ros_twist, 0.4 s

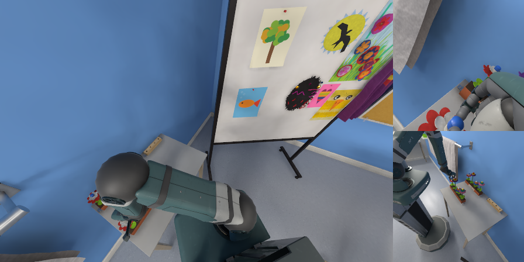R 236 463 153, -10 11 -99, 56 83 4, 5, tips 18 32 106, 18 60 108, 6 44 63. Base. Camera 15 148 962, 64 -21 -74, -32 -95 0

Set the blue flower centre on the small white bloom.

twist: {linear: {x: -0.003, y: 0.000, z: 0.018}, angular: {x: -0.06, y: 0.02, z: 0.00}}
gripper: {position: 0.009}
thumb: {thumb_x: 0.000, thumb_y: -0.015, thumb_z: 0.005}
index: {index_x: -0.002, index_y: 0.016, index_z: 0.006}
middle: {middle_x: 0.000, middle_y: 0.000, middle_z: 0.000}
cmd_vel: {linear: {x: 0.000, y: 0.000}, angular: {z: 0.000}}
